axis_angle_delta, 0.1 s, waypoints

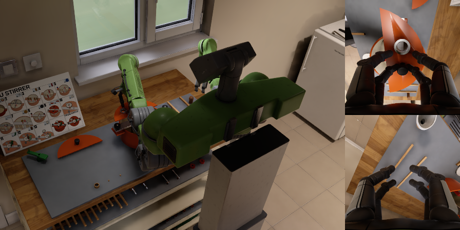R 581 -402 201, 0 0 -100, -63 78 0, 30, tips 19 -23 147, 18 23 147, -18 23 147, -18 -23 147. L 621 17 214, 0 0 -100, 100 0 0, 40, tips 18 28 146, 18 -28 147, -18 -14 149, -18 15 149. Base. Camera -585 689 1367, 60 -47 -65, -57 -82 7

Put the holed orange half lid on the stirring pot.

right position: -0.2 0.3 0.2; rotation: -0.56 0.39 0.73 0.5; gripper: 3.1; thumb: 0.0 0.1 -0.1; index: 0.0 0.1 0.0; middle: 0.0 0.0 0.0; ring: 0.0 0.0 0.0
left position: -0.2 0.3 0.2; rotation: -0.40 0.16 0.90 0.4; index: 0.0 0.0 0.0; middle: 0.0 1.4 -0.5; ring: 0.0 -1.3 -0.5
base: 1.3 -1.2 0.0
